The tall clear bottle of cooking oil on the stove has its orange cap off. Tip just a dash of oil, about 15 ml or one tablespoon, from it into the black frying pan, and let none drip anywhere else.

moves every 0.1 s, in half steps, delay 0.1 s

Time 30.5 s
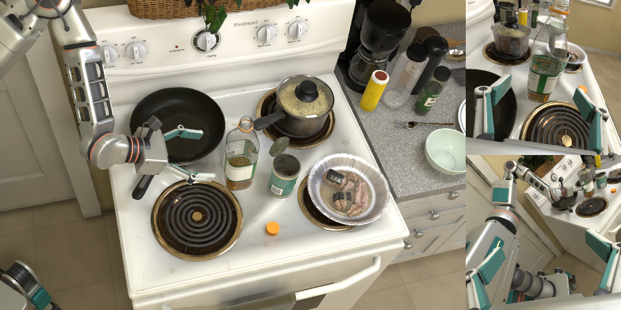C556 R393709296520539590588532466144e318740222 L504780431588542523526500403117e422695472

hold
hold
hold
hold
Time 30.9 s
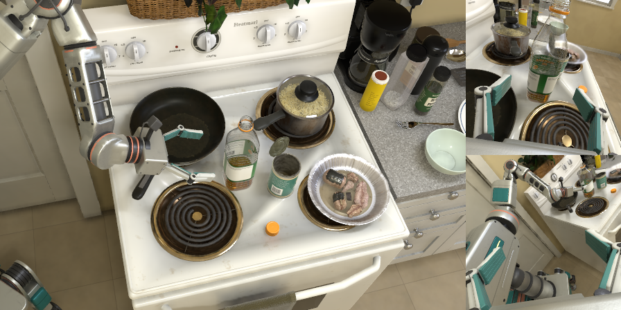C556 R393709296520539590588532466144e318740222 L504780431588542523526500403117e422695472

hold
hold
hold
hold
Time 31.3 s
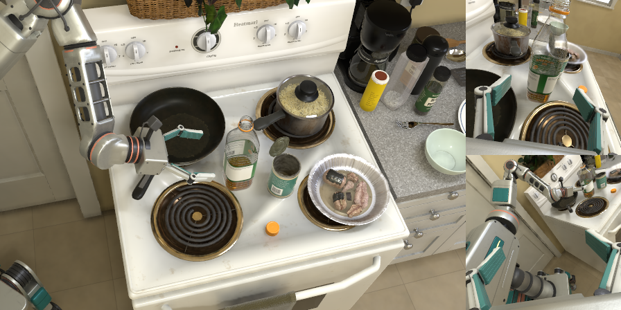C556 R393709296520539590588532466144e318740222 L504780431588542523526500403117e422695472

done
